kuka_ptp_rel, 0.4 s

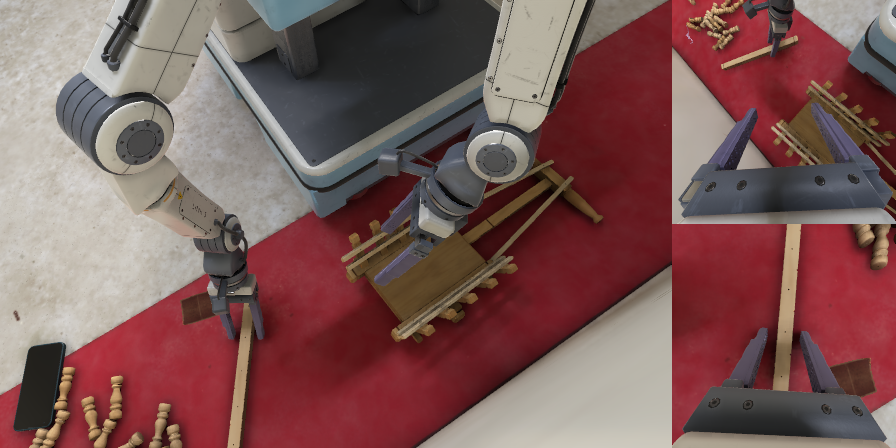R joints 74 112 76 147 36 -10, 458 -523 27, 42 -27 -87, -54 -84 0, 48. L joints -45 71 89 79 27 18, 559 -255 289, -16 -47 -87, -75 63 -21, 80. Torso joints 287. Camera 758 -392 875, -42 15 -89, 52 85 -10

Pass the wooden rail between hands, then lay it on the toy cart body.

R: PTP_REL {A1 -0.16, A2 0.85, A3 -1.47, A4 -0.37, A5 -0.51, A6 0.64}
